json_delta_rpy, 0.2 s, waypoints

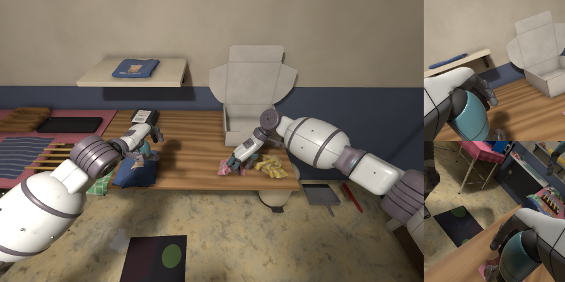R 705 -137 835, 7 0 -100, -36 93 -2, 33, tips 22 32 153, 29 85 154, 6 86 154. L 661 202 1006, 35 -26 -90, -93 -1 -36, 50, tips 21 -23 153, 30 -93 155, 6 -93 155. Base. Head 0 43. Camera 165 0 1504, 73 0 -68, 0 -100 0

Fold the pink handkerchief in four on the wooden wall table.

{"right": {"position": {"x": 2.2, "y": -0.2, "z": -10.0}, "rotation": {"roll": -1.0, "pitch": -0.4, "yaw": 6.0}, "grip": 0.31, "thumb": {"thumb_x": -0.2, "thumb_y": -2.2, "thumb_z": 0.4}, "index": {"index_x": 0.1, "index_y": 3.0, "index_z": 0.5}, "middle": {"middle_x": 0.0, "middle_y": 0.9, "middle_z": 0.5}}, "left": {"position": {"x": 0.3, "y": -0.4, "z": -0.3}, "thumb": {"thumb_x": 0.1, "thumb_y": 0.3, "thumb_z": 0.0}, "middle": {"middle_x": 0.0, "middle_y": 0.6, "middle_z": 0.0}}, "base": {"forward": 0.0, "left": -0.3, "turn_left": 0.0}, "head": {"pan": -0.1, "tilt": 0.0}}
